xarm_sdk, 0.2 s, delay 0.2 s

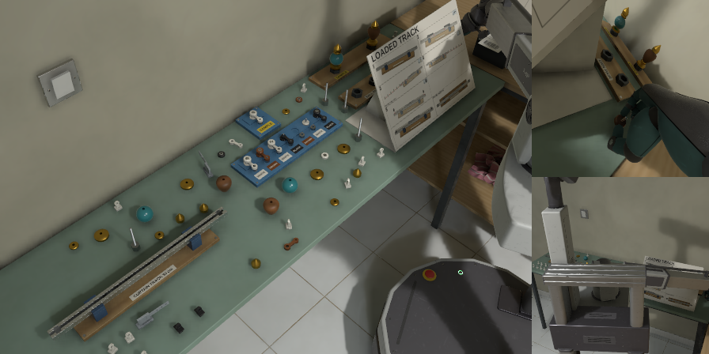R 366 -667 18, -1 1 -100, 99 12 0, 3, tips 18 31 104, 18 65 105, 7 34 80, -8 30 72, -18 31 64. Base. Camera 291 1058 1203, 26 -62 -74, -92 -39 0
arm.set_servo_cartesian([366.2, -666.6, 17.6, -179.7, -0.5, 97.2])
arm.set_gripper_position(28)
arm.move_thumb(17.6, 31.2, 103.7)
arm.move_index(18.1, 64.5, 104.6)
arm.move_middle(6.8, 34.0, 79.9)
arm.move_ring(-8.5, 29.8, 71.7)
arm.move_little(-17.7, 31.1, 64.4)
base.move(0.0, 0.0, 0.0)

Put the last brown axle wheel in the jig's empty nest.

arm.set_servo_cartesian([366.2, -667.1, 77.1, -179.7, -0.5, 97.2])
arm.set_gripper_position(13)
arm.move_thumb(17.5, 32.1, 103.0)
arm.move_index(18.2, 63.3, 104.4)
arm.move_middle(6.8, 34.1, 80.0)
arm.move_ring(-8.5, 29.8, 72.7)
arm.move_little(-16.6, 31.1, 65.4)
base.move(-0.1, -0.1, 0.0)
